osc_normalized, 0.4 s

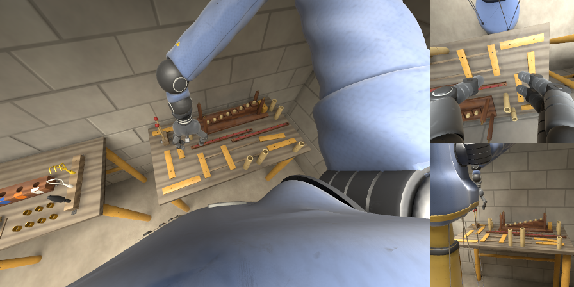R 511 -9 307, 0 1 -100, 17 98 1, 68, tips 0 -49 177, 15 42 178, -15 42 178. Base. Head -16 58. Camera 123 -23 912, 50 -14 -85, -28 -96 0

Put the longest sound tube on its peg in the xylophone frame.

[-0.111, -0.576, -0.136, -0.008, 0.006, -0.134, 0.23, 0.000, 0.017, -0.001, 0.000, 0.001, 0.000, 0.000, 0.001, 0.000, 0.000, 0.000, 0.000, 0.000, 0.000]
